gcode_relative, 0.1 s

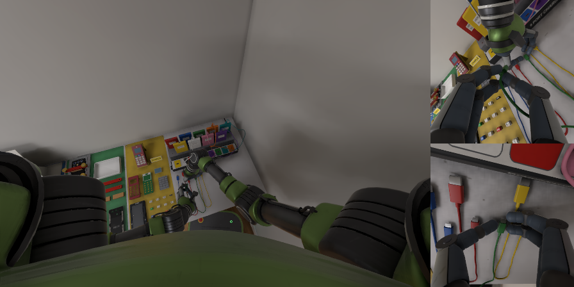R 369 142 1, 4 -6 -100, 60 -80 7, 13, tips 0 -15 129, 12 15 131, -12 14 131. L 268 165 129, 78 26 -57, -19 -77 -61, 0, tips 0 6 142, 12 -8 146, -12 7 142. Base. Head 3 62. Camera 96 5 953, 47 2 -88, 5 -100 0

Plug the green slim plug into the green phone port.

T1 G91 G1 X0.0 Y0.0 Z0.0 A0.0 B0.0 C0.0 S4.5
T1 M100 (index) 0.0 -1.0 0.0
T1 M100 (middle) 0.0 -1.0 0.0
